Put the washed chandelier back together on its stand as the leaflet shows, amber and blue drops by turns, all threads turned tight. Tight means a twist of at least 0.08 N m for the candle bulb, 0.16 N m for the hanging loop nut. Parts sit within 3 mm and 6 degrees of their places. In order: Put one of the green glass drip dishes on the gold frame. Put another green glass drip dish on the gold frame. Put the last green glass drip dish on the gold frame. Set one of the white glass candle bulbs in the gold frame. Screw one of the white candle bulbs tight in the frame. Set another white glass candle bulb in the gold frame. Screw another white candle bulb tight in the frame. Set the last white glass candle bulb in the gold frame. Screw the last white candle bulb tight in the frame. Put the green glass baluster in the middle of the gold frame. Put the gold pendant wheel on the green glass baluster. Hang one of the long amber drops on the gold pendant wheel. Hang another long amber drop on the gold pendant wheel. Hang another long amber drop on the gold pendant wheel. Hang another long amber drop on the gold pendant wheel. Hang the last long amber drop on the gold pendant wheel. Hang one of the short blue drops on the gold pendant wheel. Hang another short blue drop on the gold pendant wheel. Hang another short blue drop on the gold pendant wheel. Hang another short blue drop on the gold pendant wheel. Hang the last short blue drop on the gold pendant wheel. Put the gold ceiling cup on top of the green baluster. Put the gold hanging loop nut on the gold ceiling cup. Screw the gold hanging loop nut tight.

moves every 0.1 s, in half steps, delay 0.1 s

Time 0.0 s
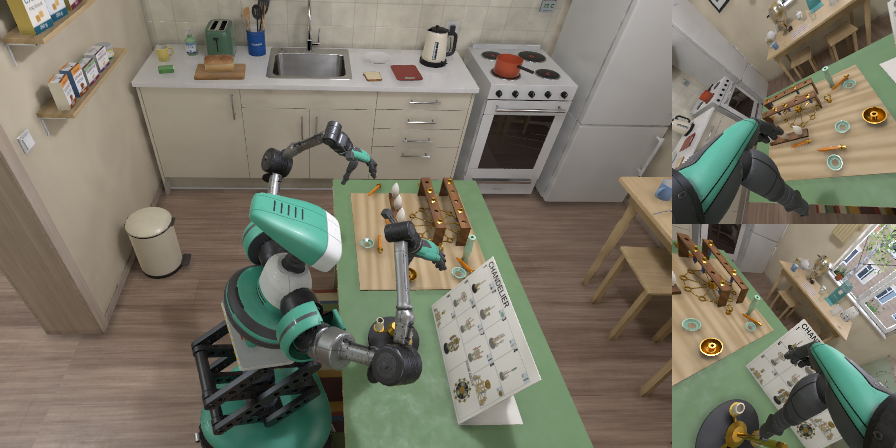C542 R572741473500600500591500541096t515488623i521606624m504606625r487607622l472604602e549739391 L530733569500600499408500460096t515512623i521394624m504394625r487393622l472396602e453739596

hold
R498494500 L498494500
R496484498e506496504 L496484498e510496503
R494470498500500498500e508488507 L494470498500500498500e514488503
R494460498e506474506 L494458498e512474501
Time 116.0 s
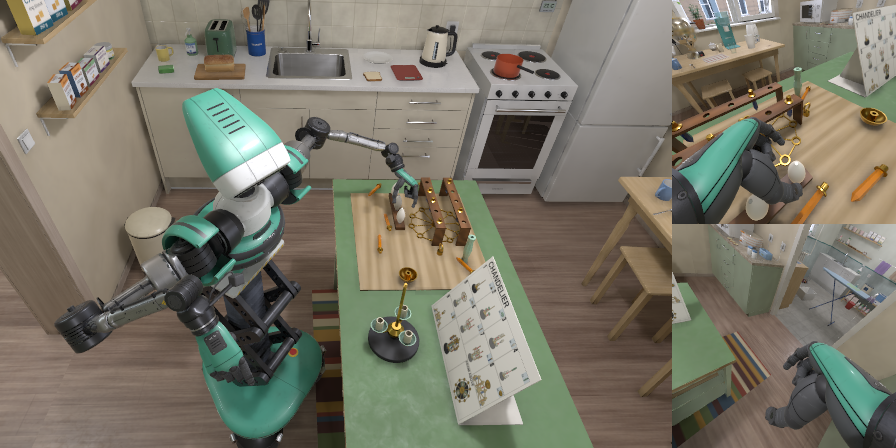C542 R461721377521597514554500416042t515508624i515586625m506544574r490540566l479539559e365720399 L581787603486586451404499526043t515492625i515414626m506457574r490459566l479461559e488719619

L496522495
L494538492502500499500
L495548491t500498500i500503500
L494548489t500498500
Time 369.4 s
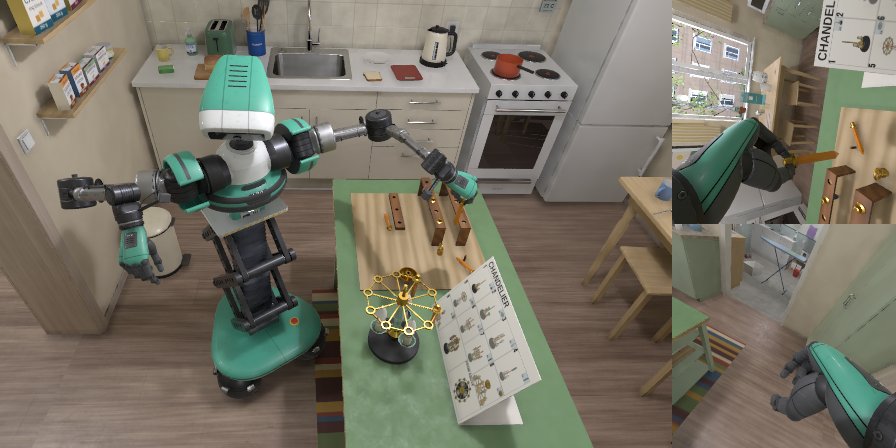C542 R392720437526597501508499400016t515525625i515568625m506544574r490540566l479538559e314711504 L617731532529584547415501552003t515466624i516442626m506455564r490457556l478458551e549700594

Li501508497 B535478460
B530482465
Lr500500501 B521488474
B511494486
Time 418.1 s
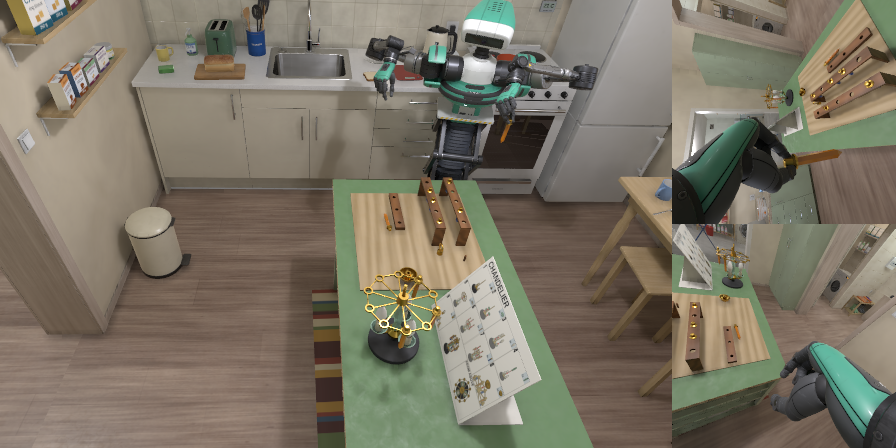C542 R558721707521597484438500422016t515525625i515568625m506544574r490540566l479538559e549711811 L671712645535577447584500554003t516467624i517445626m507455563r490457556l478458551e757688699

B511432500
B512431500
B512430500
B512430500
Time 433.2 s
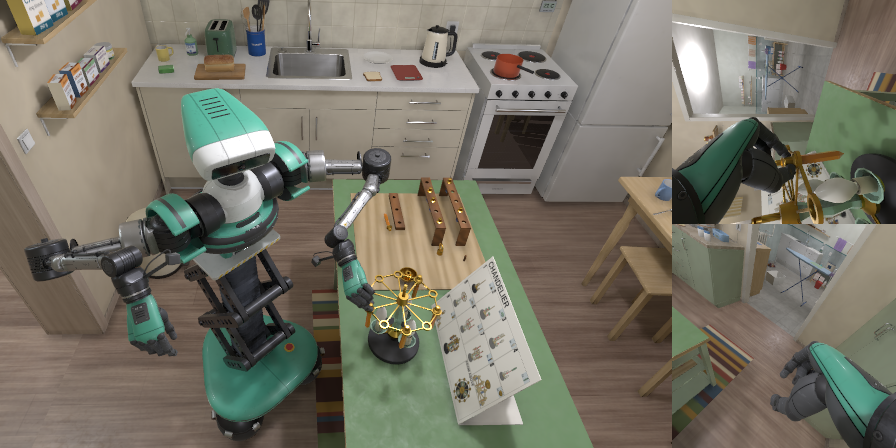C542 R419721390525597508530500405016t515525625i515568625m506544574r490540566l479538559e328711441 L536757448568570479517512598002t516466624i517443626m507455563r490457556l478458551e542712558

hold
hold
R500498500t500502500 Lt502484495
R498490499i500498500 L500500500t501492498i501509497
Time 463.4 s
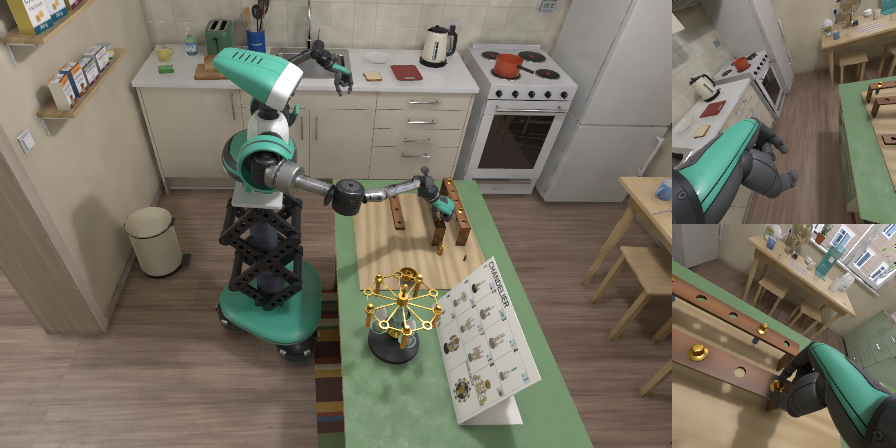C542 R614784579501600510600500494004t515532625i516559626m507543574r490540566l479539559e519722528 L517722712515596477416500446016t515475624i515431626m506457574r490460566l478461559e420723732

Rt500505500i500498499
Rt500503499i501494498
Rt500506497i501490496m500500498r500500499l500500499
Rt501510496i502486495m500500497r500500497l500500497
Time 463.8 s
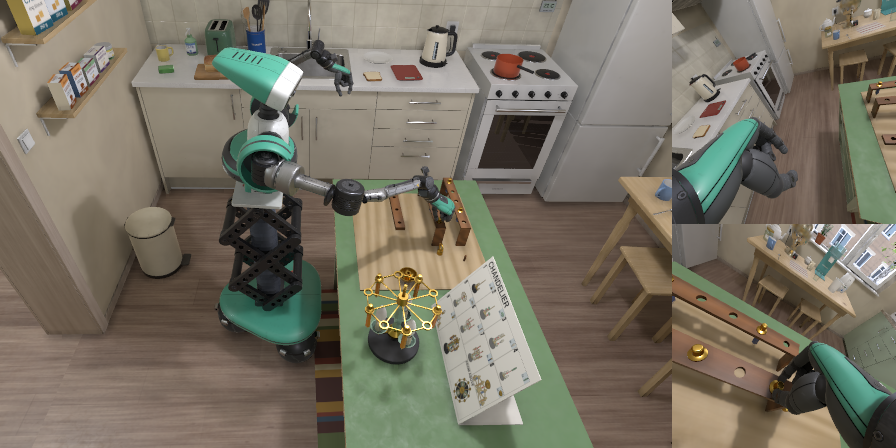C542 R614784579501600510600500494002t515533625i516558626m507543574r490540566l479539559e519722528 L516722712515596477416500446016t515475624i515431626m506457574r490460566l478461559e420723732

Rt501512496i502486495m500500497
Rm500500497r500500497
Rm500500497r500500497l501501498
R498494500m500500497l501501498
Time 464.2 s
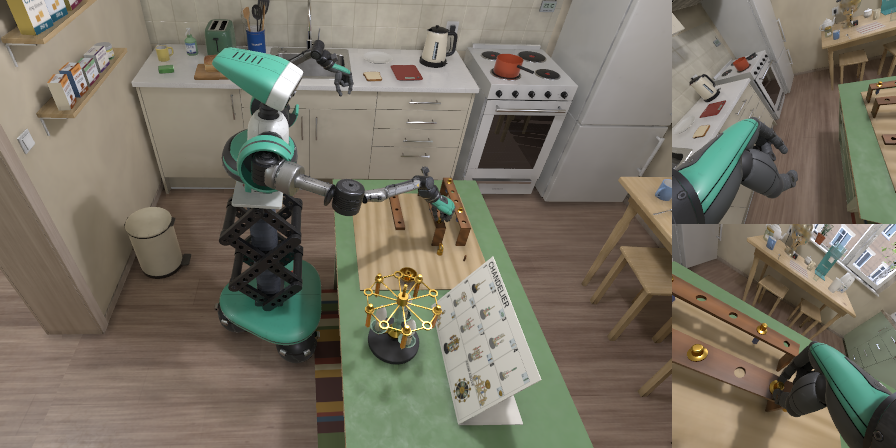C542 R614784579501600510600500494001t515534624i516557626m507543570r491540562l479540556e519722528 L517722712515596477416500446016t515475624i515431626m506457574r490460566l478461559e420723732

R498482500m500500497r500500497l501501498
R500468500m500500497r500500497l500500498e502480498
R500460500
R500458500m500500497r499501497l500500498
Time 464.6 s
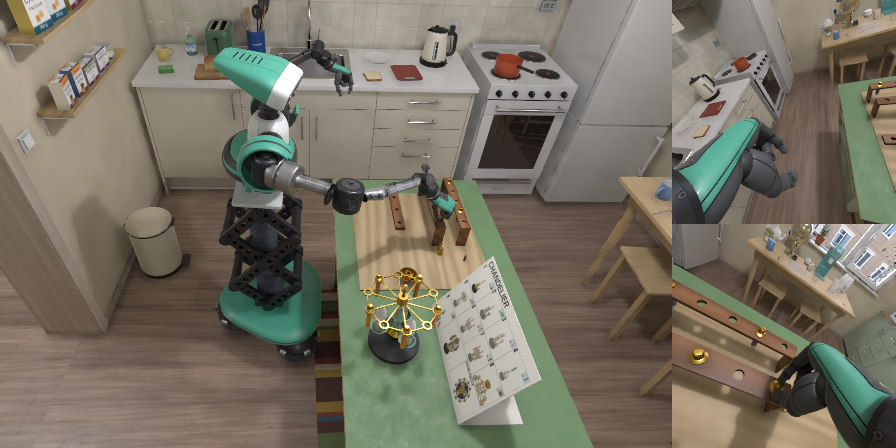C542 R614779579501599510600499494001t515533624i516556626m507543566r491540559l479540553e519719527 L517722712515596477416500446016t515475624i515431626m506457574r490460566l478461559e420723732

R498456500
R500452500
R500450498m500501498r500501499l500501499
R498454488
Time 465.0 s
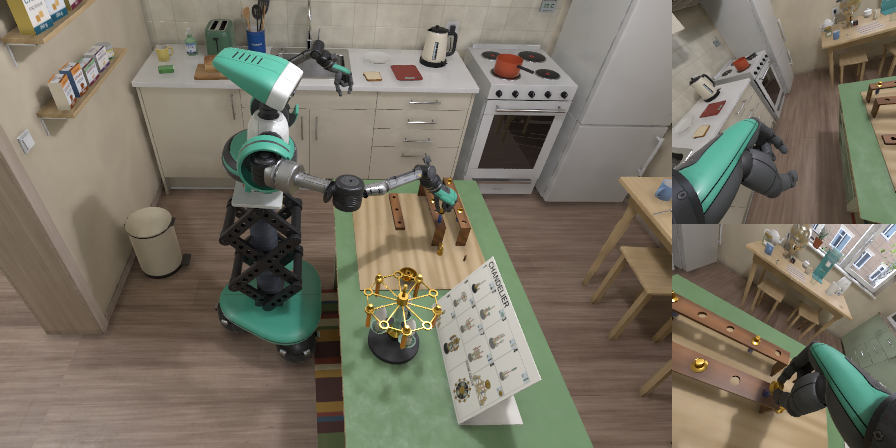C542 R614769579501599510600499494002t515533624i516556626m507544564r490541557l479541552e518715526 L517722712514596477416500446016t515475624i515431626m506457574r490460566l478461559e420723732

R493466473
R492476457m500501499r500502499
R491482449
R489486451e484486466
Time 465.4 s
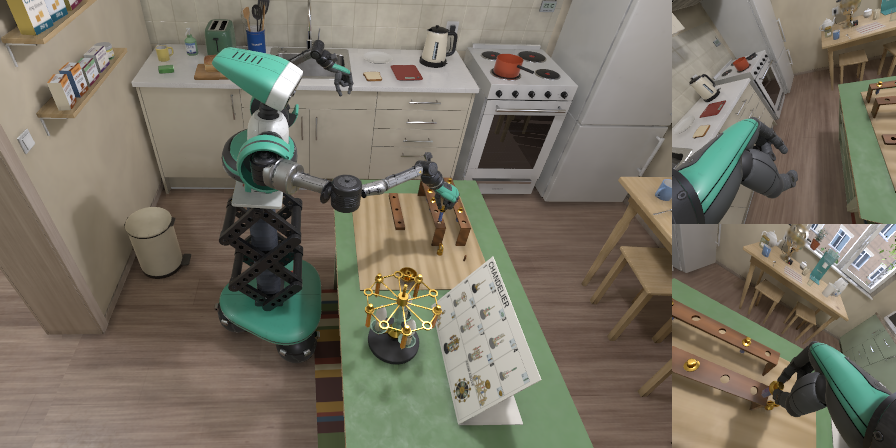C542 R613764572501600510600499494002t515533624i516556626m507545563r490543556l478542551e516713520 L517722712515596477416500446016t515475624i515431626m506457574r490460566l478461559e420723732

R491490463e487490474
R494492479
hold
hold
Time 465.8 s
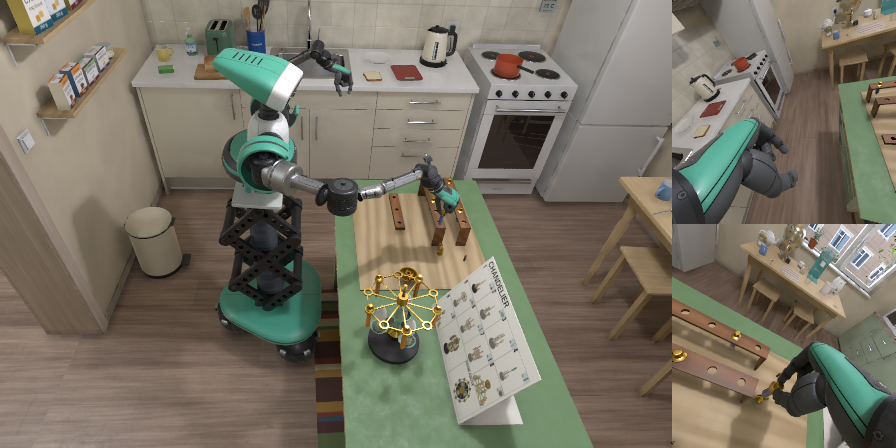C542 R611762566501599510600499494002t515533624i516556626m507545563r490543556l478542551e514712516 L516722712515596478416500446016t515475624i515431626m506457574r490460566l478461559e421723732

R500500500
hold
R499500496
R498496486
R493492473
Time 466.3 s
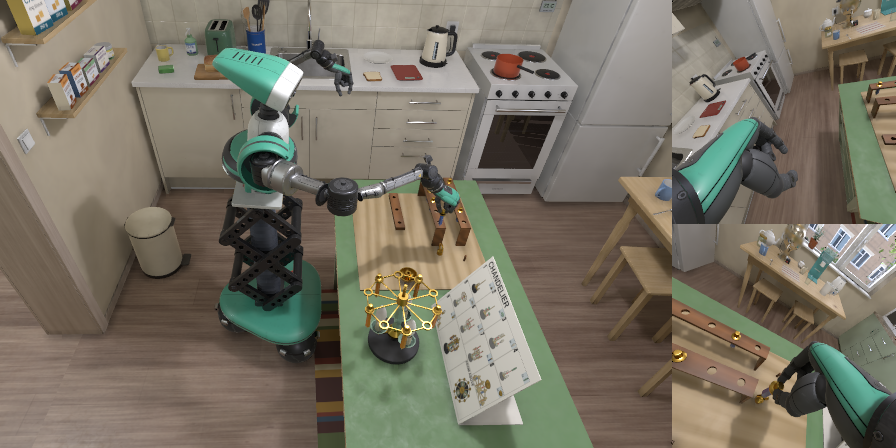C542 R611762566501600510600500494002t515533624i516556626m507545563r490543556l478542551e514712516 L517722712515596477416500446016t515475624i515431626m506457574r490460566l478461559e421723732

R490486455
R487482439
R484476422500504500500
R478472410498508500500
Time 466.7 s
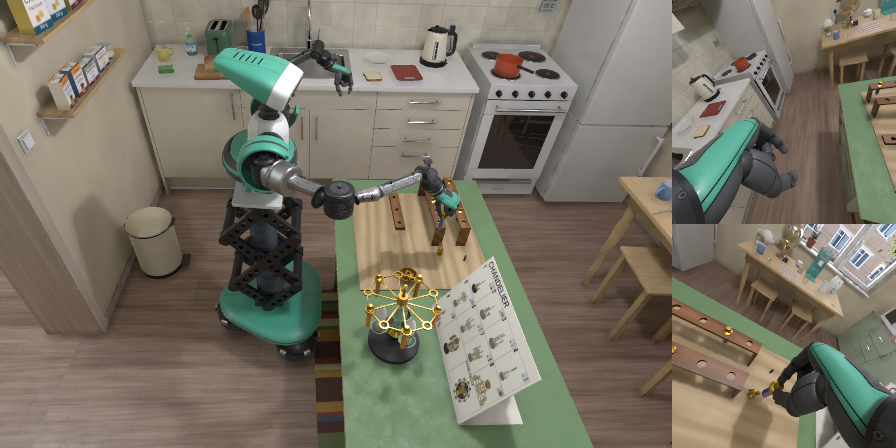C542 R609760556501600510600499494002t515533624i516556626m507545563r490543556l478542551e509712509 L517722712515596477416500446016t515475624i515431626m506457574r490460566l478461559e421723732

R477470401500510500500e461488452
R476470399500512502500e460486456
R476470397500514502500e461490460
R474468399500516500500e457494461
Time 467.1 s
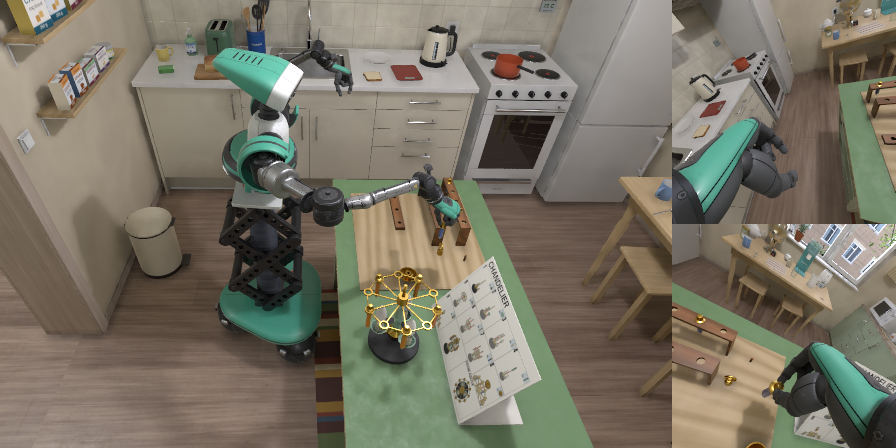C542 R605754536502600510599500486002t515533624i516556626m507545563r490543556l478542551e500710499 L516722712515596477416500446016t515475624i515431626m506457574r490460566l478461559e421723732

R474470397498516500500e457494465
R474468397498516502500
R474468399500516502500
R474470399500516500500
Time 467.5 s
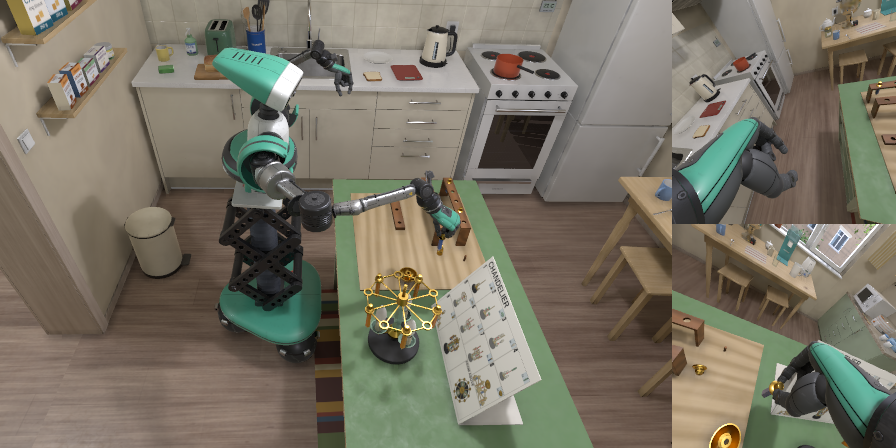C542 R600747515502600509597500475002t515533624i516556626m507545563r490543556l478542551e492709493 L516722712515596477416500446016t515475624i515431626m506457574r490460566l478461559e420723732

R474470399500516500500
R472470397498516500500
R472470397498514500500
R472472397500514500500
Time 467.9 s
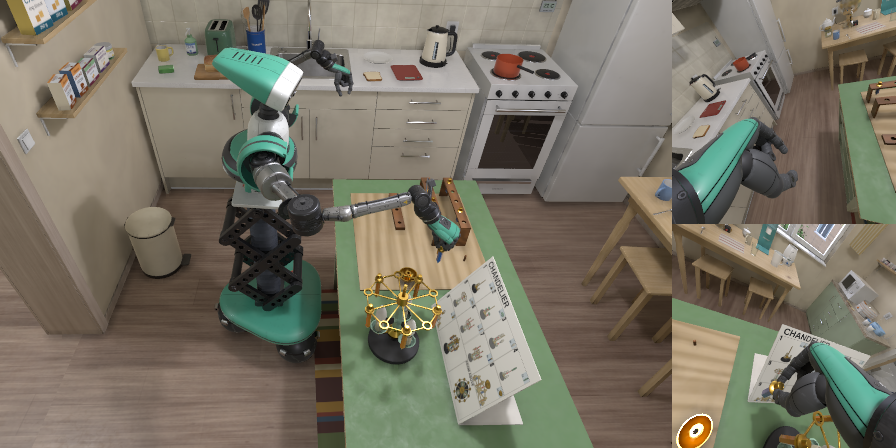C542 R594742494503600508594500465002t515533624i516556626m507545563r490543556l478542551e485709489 L517722712515596477416500446016t515475624i515431626m506457574r490460566l478461559e420723732

R473474401500514500500
R474480407500514502500e484492493
R478484419498510502500e486492492
R480492434498506500500t502512497i502488496e491494495
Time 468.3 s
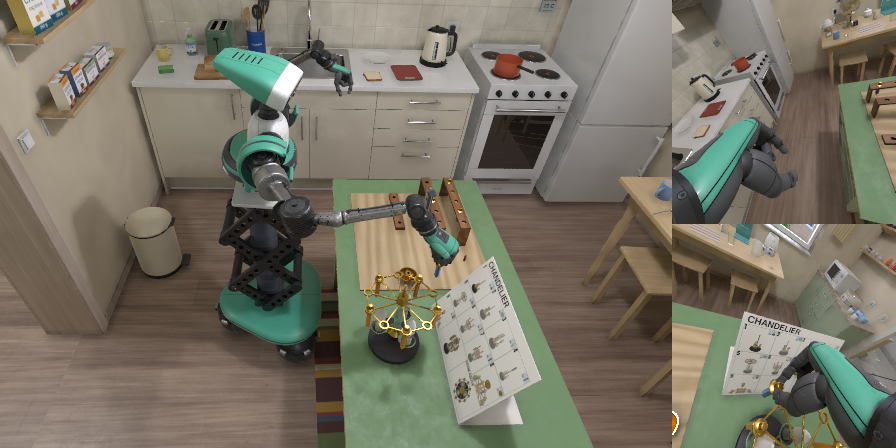C542 R589737474504600509590501456002t515533624i516556626m507545563r490543556l478542551e482707487 L517722712515596477416500446016t515475624i515431626m506457574r490460566l478461559e420723732

R486504454
R493506471
R498508486
hold
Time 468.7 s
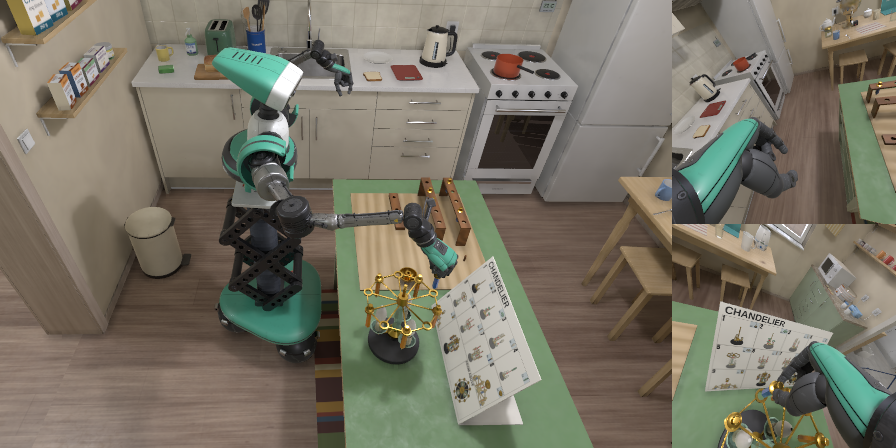C542 R587737466504600508589500455002t515534624i516557626m507545563r490543556l478542551e481708486 L516722712515596478416500446016t515475624i515431626m506457574r490460566l478461559e420723732

R500500500
hold
hold
R502512500502500500500
R504526499
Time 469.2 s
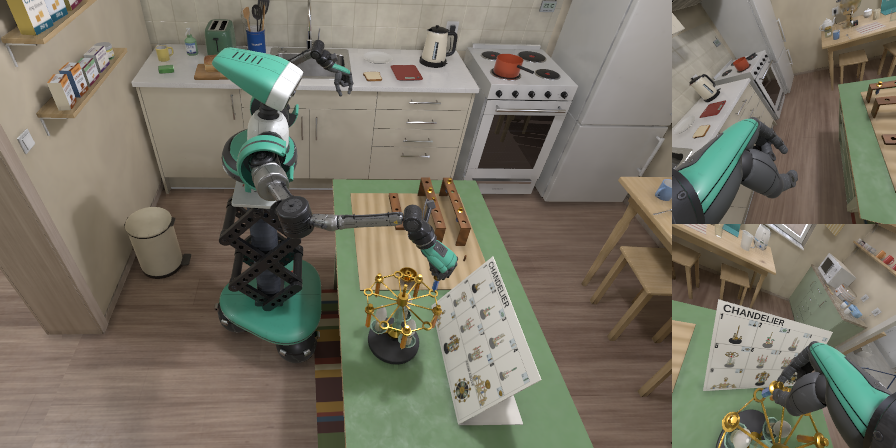C542 R587738466504600508589500455002t515534624i516557626m507545562r490543556l478542551e481708486 L516722712515596478416500446016t515475624i515431626m506457574r490460566l478461559e420723732

R502538500502500500500
R500544500
R500552500
R500556500
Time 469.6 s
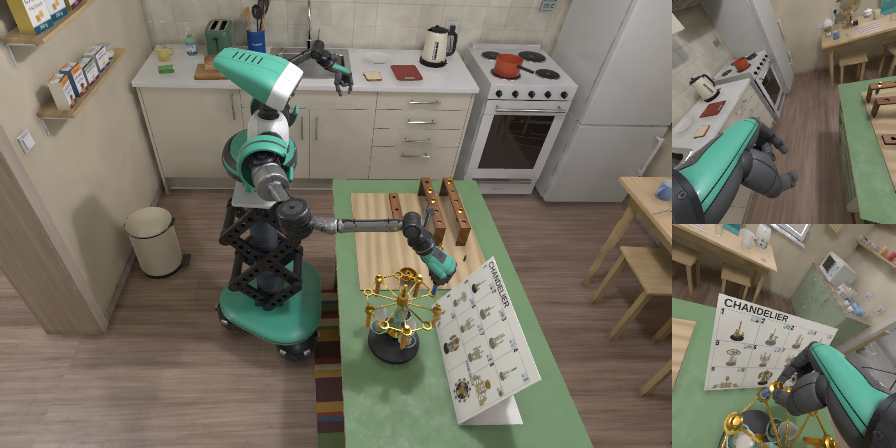C542 R587746465504600509589500455002t515534624i516557626m507545562r490543556l478542551e480711486 L517722712515596478416500446016t515475624i515431626m506457574r490460566l478461559e420723732

R498550500
R498536500
R500518500
hold
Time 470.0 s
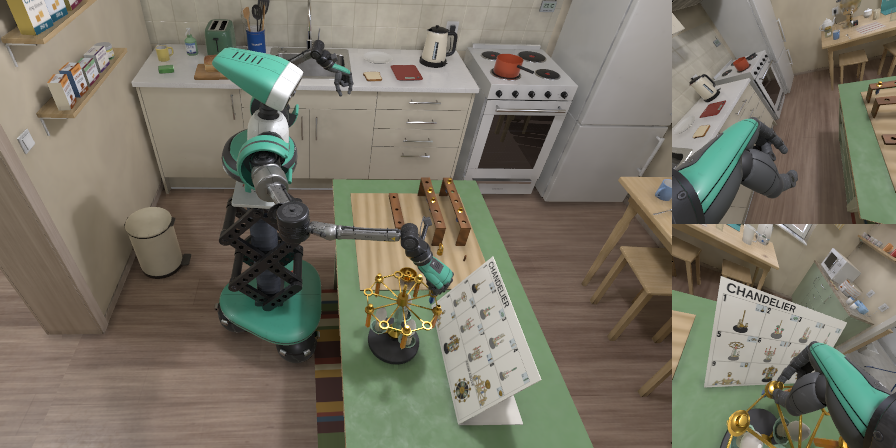C542 R587755465504600509589500454002t515534624i516557626m507545562r490543556l478542551e479712485 L517722712515596478416500446016t515475624i515431626m506457574r490460566l478461559e420723732

hold
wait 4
R500500500
R500502500
hold
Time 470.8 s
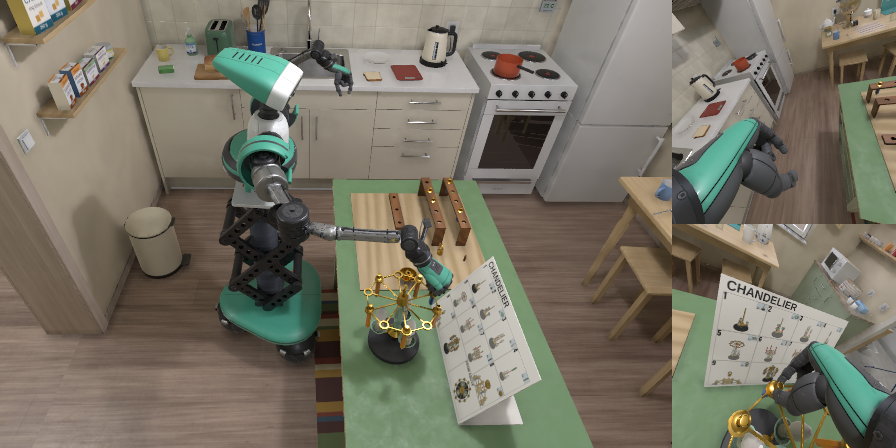C542 R587756465504600509589500454002t515534624i516557626m507545562r490543556l478542551e479712485 L516722712515596478416500446016t515475624i515431626m506457574r490460566l478461559e420723732

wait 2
Rt501506498i501494498
Rt500499500i500499500
Ri500501500
Rt500499500i500502500
Rt500498500i500502500
Rt500497500i499503500
Rt500492500i499509500m500499504r500498504l500499501
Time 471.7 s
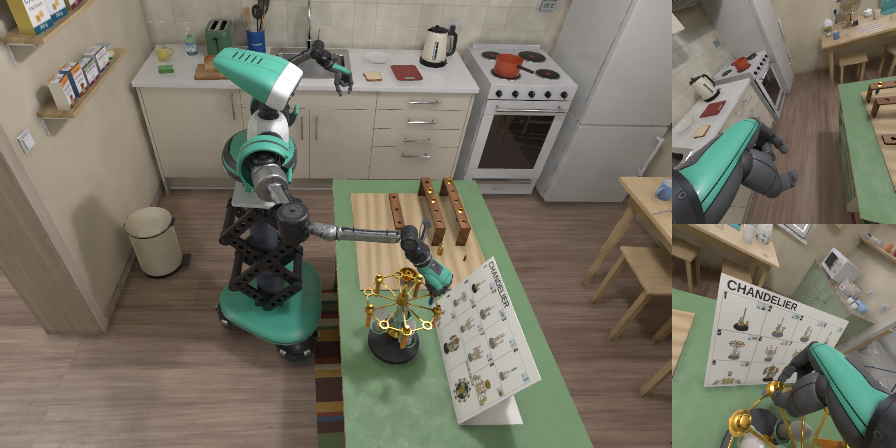C542 R587756465504600509589500454007t515530625i516560626m507545562r490543556l478542551e479713485 L516722712515596478416500446016t515475624i515431626m506457574r490460566l478461559e420723732

Rt500491500i499511499m500500505l501497503
Rt500495500m500499504r500498507l501498505
Rm500498505l500499503
Rm499498505l500500502
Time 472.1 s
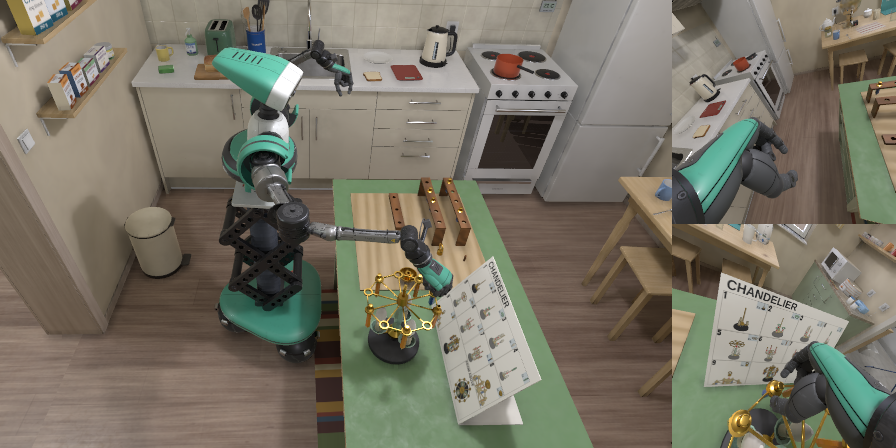C542 R587756465504600509589500454019t515523625i515570625m507544568r490541562l479539556e479713485 L516722712515596478416500446016t515475624i515431626m506457574r490460566l478461559e420723732

Rm499500503r500500502l500500502
R498492500m500500502r500500502
R498478500m500500502
R500464500m500500502r500500502l500500502
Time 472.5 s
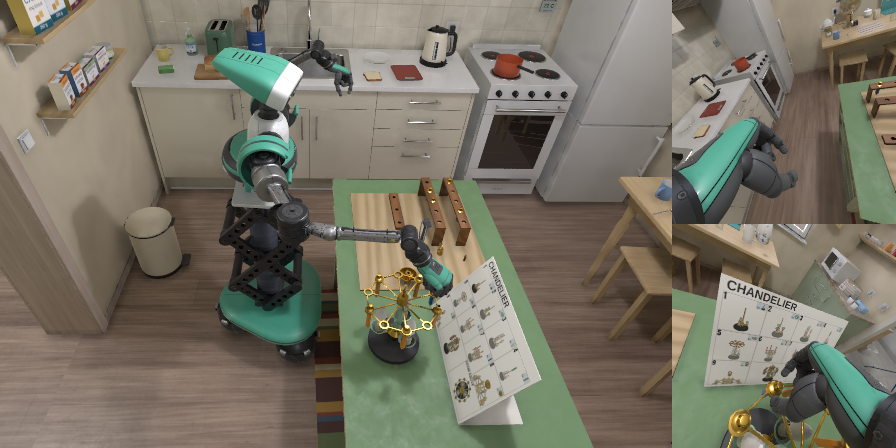C542 R587754465504600509589500454018t515523625i515571625m506543572r490541565l479539558e479712485 L517722712515596478416500446016t515475624i515431626m506457574r490460566l478461559e420723732

R501458504m500500502
R503466520m500501502
R507480541502498500500
R512496567502494500500
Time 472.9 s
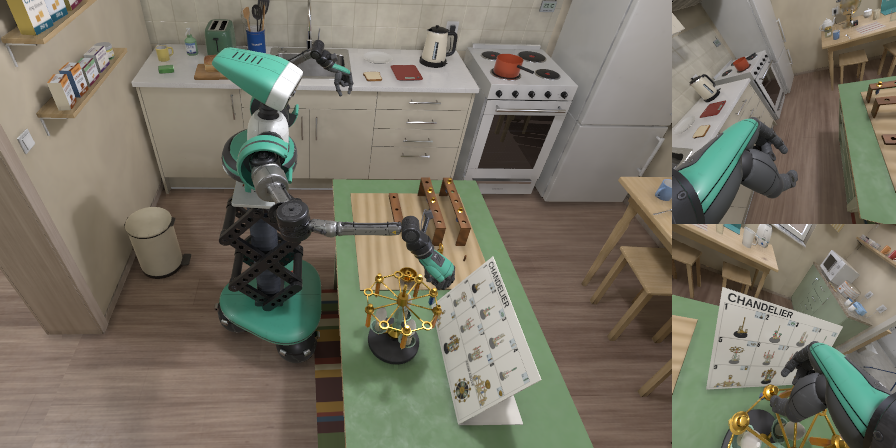C542 R588748469505599509589500455019t515523625i515571625m506543574r490541566l478539559e480711486 L516722712515596478416500446016t515475624i515431626m506457574r490460566l478461559e420723732

R516504589504492499500e506494501
R518506604504492499500
R519506610504492499500
R522510614504490499500
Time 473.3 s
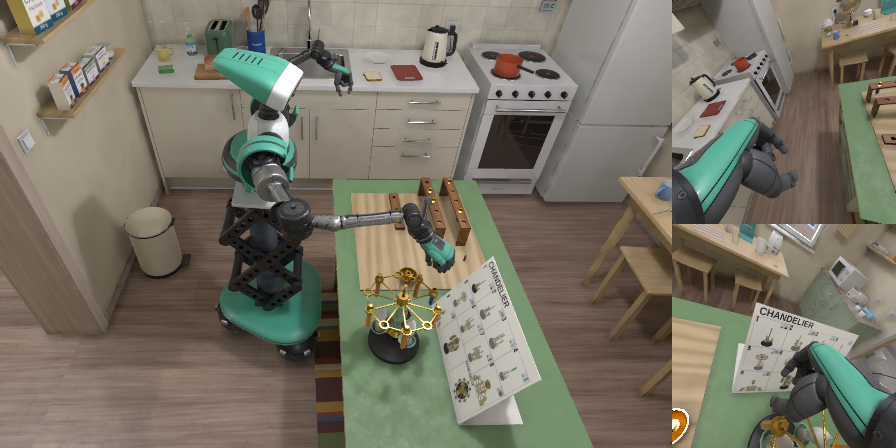C542 R591749489504599512592501460019t515523625i515571625m506544574r490541566l478539559e482710487 L516722712515596478416500446016t515475624i515431626m506457574r490460566l478461559e421723732

R522512614506490499500
R520512614506490499500
R520512612506490497500
R520514614506490497500e534496520
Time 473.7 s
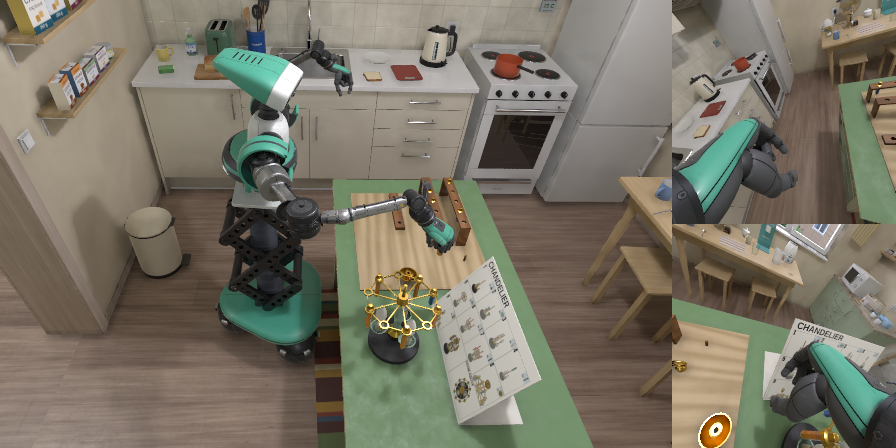C542 R595751512504599515594501466019t515523625i515571625m506544574r490541566l478539559e488711490 L517722712515596478416500446016t515475624i515431626m506457574r490460566l478461559e421723732

R520516614506490499500e539496526
R520514612506488499500e542496529
R520516612508488499500e544500533
R520518612508490497500
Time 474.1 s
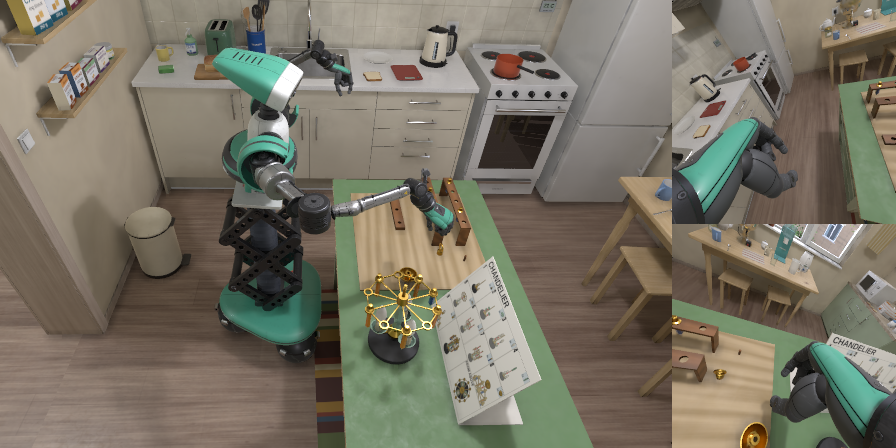C542 R599754536504598520597501474019t515523625i515571625m506544574r490541566l478539559e496710495 L517722712515596478416500446016t515475624i515431626m506457574r490460566l478461559e421723732

R520520612508490497500
R520518612508490497500
R520522612508490499500
R522522612508490499500e546506553
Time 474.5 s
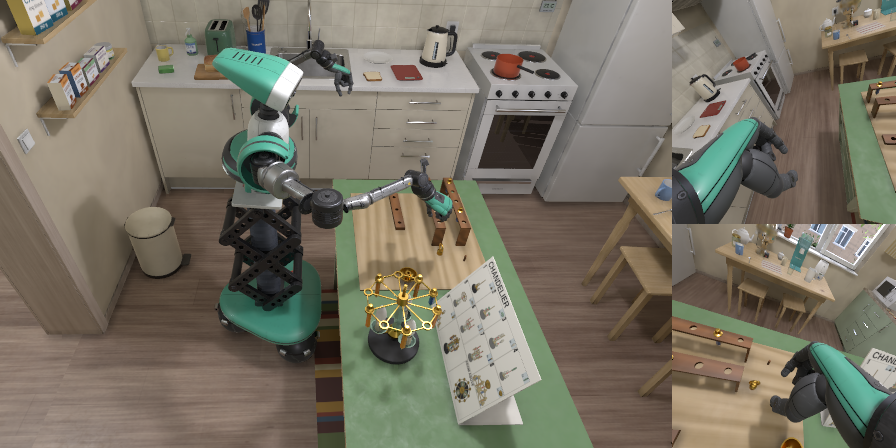C542 R603758559504597525598501481019t515523625i515571625m506544574r490541566l478539559e505712504 L517722712515596478416500446016t515475624i515431626m506457574r490460566l478461559e421723732

R520522612506490499500e545504559
R519522610508490497500e546508563
R517524611508490499500e540512564
R519528608508490499500
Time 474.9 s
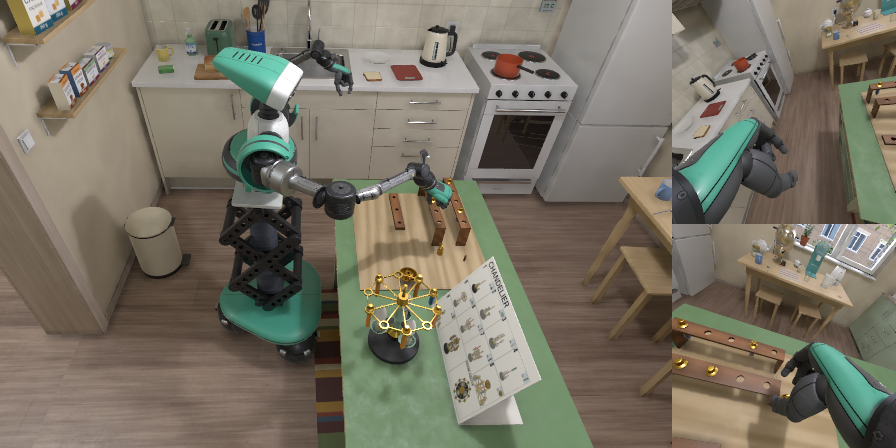C542 R607763582502595530599502488019t515523625i515571625m506544574r490541566l478539559e514714517 L516722712515596478416500446016t515475624i515431626m506457574r490460566l478461559e420723732

R519526608506492499500
R517524599506492497500
R515520585506494497500
R511516563504496497500
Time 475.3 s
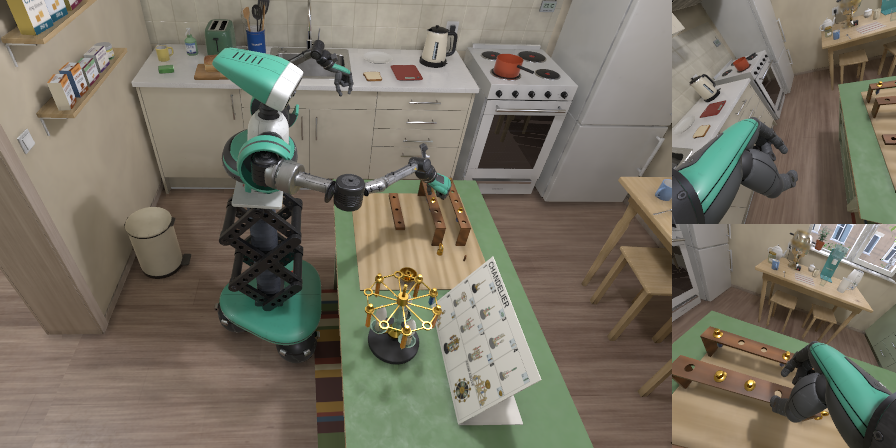C542 R611768602501594534600501494019t515523625i515571625m506544574r490541566l478539559e520718531 L517722712515596478416500446016t515475624i515431626m506457574r490460566l478461559e421723732

R508512545502498500500
R504506526e506498525
R502502512
hold
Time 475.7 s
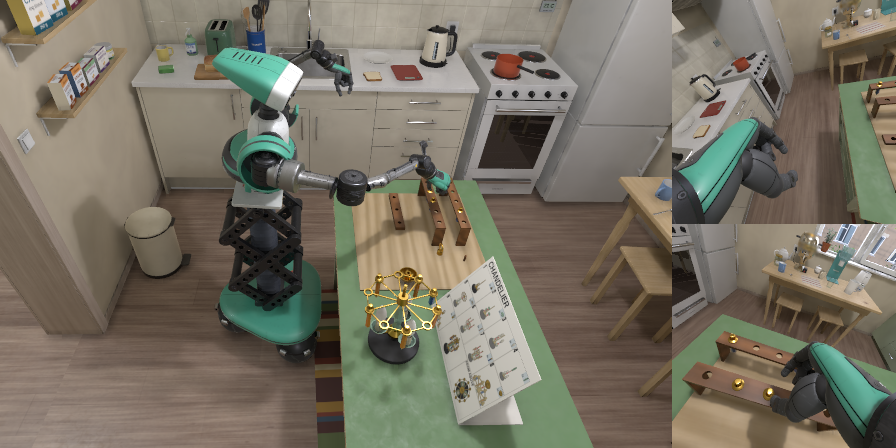C542 R612770609500594535600501495019t515523625i515571625m506544574r490541566l478539559e522718537 L517722712515596478416500446016t515475624i515431626m506457574r490460566l478461559e421723732

hold
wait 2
R500510500
R500522502
R501538504
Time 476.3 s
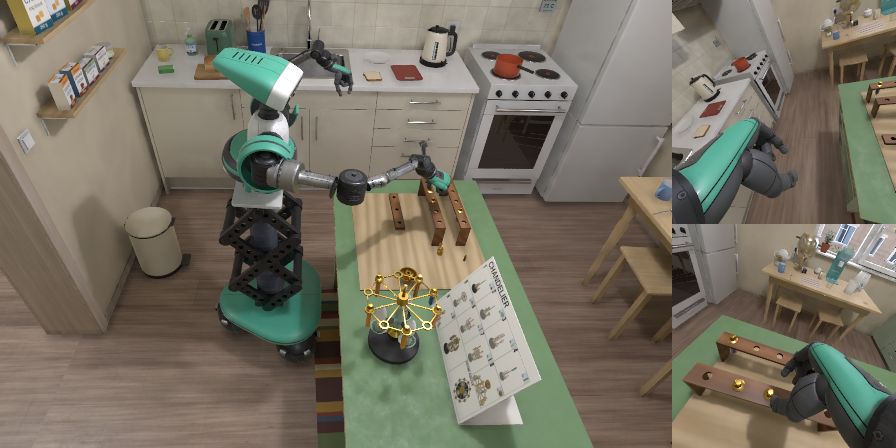C542 R612771609501594535600501495019t515523625i515571625m506544574r490541566l478539559e522720538 L516722712515596477416500446016t515475624i515431626m506457574r490460566l478461559e420723732

R501546506500500498500
R501546508
R501538506
R499530504
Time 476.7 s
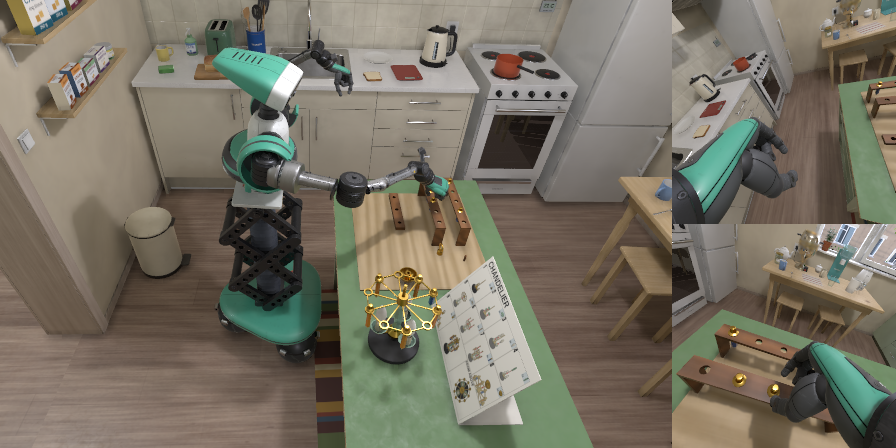C542 R612780610501594535600501495019t515523625i515571625m506544574r490541566l478539559e522724540 L517722712515596478416500446016t515475624i515431626m506457574r490460566l478461559e420723732

R499522504
R500512502
hold
hold
